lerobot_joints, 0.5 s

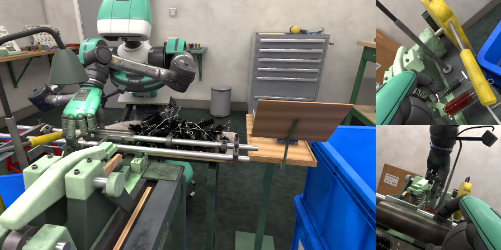R joints 79 36 -70 121 -9 -65 92, 638 14 765, 60 37 -71, 78 -7 63, 42, tips 16 20 124, 24 73 125, 7 79 125, -10 41 61, -21 40 55. L joints 109 11 -61 57 48 -78 33, 780 45 810, 0 1 -100, -99 11 0, 29, tips 15 -25 124, 24 -69 125, 6 -69 126, -10 -40 66, -21 -39 60. Torso joints 45. Base. Camera 1318 376 1092, -92 -10 -39, -10 99 -1
{"right_j1.pos": 78.8, "right_j2.pos": 36.3, "right_j3.pos": -69.6, "right_j4.pos": 120.5, "right_j5.pos": -9.2, "right_j6.pos": -64.9, "right_j7.pos": 91.5, "right_grip.pos": 43, "right_thumb_x.pos": 15.5, "right_thumb_y.pos": 19.8, "right_thumb_z.pos": 123.9, "right_index_x.pos": 23.7, "right_index_y.pos": 73.4, "right_index_z.pos": 125.0, "right_middle_x.pos": 7.2, "right_middle_y.pos": 79.4, "right_middle_z.pos": 124.7, "right_ring_x.pos": -9.7, "right_ring_y.pos": 41.1, "right_ring_z.pos": 60.9, "right_little_x.pos": -21.4, "right_little_y.pos": 40.2, "right_little_z.pos": 55.3, "left_j1.pos": 109.2, "left_j2.pos": 11.2, "left_j3.pos": -60.7, "left_j4.pos": 57.2, "left_j5.pos": 48.1, "left_j6.pos": -78.4, "left_j7.pos": 32.7, "left_grip.pos": 30, "left_thumb_x.pos": 14.9, "left_thumb_y.pos": -25.0, "left_thumb_z.pos": 123.9, "left_index_x.pos": 24.0, "left_index_y.pos": -69.3, "left_index_z.pos": 125.5, "left_middle_x.pos": 6.3, "left_middle_y.pos": -69.1, "left_middle_z.pos": 125.7, "left_ring_x.pos": -9.8, "left_ring_y.pos": -40.5, "left_ring_z.pos": 66.4, "left_little_x.pos": -21.1, "left_little_y.pos": -39.0, "left_little_z.pos": 59.8, "t1.pos": 45.3, "forward.pos": 0.0, "left.pos": 0.0, "turn_left.pos": 0.0}

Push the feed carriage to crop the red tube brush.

{"right_j1.pos": 78.8, "right_j2.pos": 36.3, "right_j3.pos": -69.6, "right_j4.pos": 120.2, "right_j5.pos": -8.5, "right_j6.pos": -65.0, "right_j7.pos": 91.5, "right_grip.pos": 28, "right_thumb_x.pos": 16.1, "right_thumb_y.pos": 25.6, "right_thumb_z.pos": 123.1, "right_index_x.pos": 23.1, "right_index_y.pos": 71.0, "right_index_z.pos": 124.3, "right_middle_x.pos": 6.6, "right_middle_y.pos": 76.7, "right_middle_z.pos": 124.5, "right_ring_x.pos": -9.8, "right_ring_y.pos": 41.2, "right_ring_z.pos": 61.0, "right_little_x.pos": -21.0, "right_little_y.pos": 40.2, "right_little_z.pos": 55.3, "left_j1.pos": 107.4, "left_j2.pos": 7.9, "left_j3.pos": -61.7, "left_j4.pos": 52.1, "left_j5.pos": 46.2, "left_j6.pos": -74.3, "left_j7.pos": 32.4, "left_grip.pos": 22, "left_thumb_x.pos": 15.4, "left_thumb_y.pos": -28.1, "left_thumb_z.pos": 123.9, "left_index_x.pos": 23.5, "left_index_y.pos": -66.2, "left_index_z.pos": 125.0, "left_middle_x.pos": 6.3, "left_middle_y.pos": -66.0, "left_middle_z.pos": 124.2, "left_ring_x.pos": -9.8, "left_ring_y.pos": -40.5, "left_ring_z.pos": 64.4, "left_little_x.pos": -21.1, "left_little_y.pos": -38.9, "left_little_z.pos": 58.3, "t1.pos": 45.0, "forward.pos": 0.0, "left.pos": 0.1, "turn_left.pos": 0.0}
